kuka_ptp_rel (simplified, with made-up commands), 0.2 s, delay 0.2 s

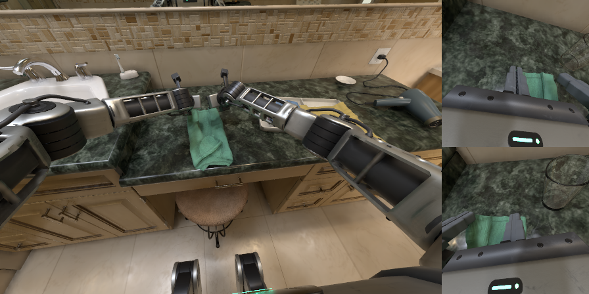R joints 67 11 -70 52 -140 37 28, 720 -40 64, 75 29 -59, 36 -93 0, 0. L joints 80 12 -99 59 -147 48 77, 709 70 65, 81 1 -59, 1 -100 0, 2. Torso joints 317. Base. Head -6 48. Camera 118 -8 433, 67 -7 -74, -10 -99 0

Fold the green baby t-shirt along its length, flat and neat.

R: PTP_REL {A1 0.23, A2 -0.51, A3 0.03, A4 -1.86, A5 1.73, A6 -0.56, A7 -1.76}
R: GRIP(12.0)
L: PTP_REL {A1 -1.09, A2 -1.43, A3 0.02, A4 -4.39, A5 2.48, A6 -2.62, A7 -3.27}
L: GRIP(0.0)
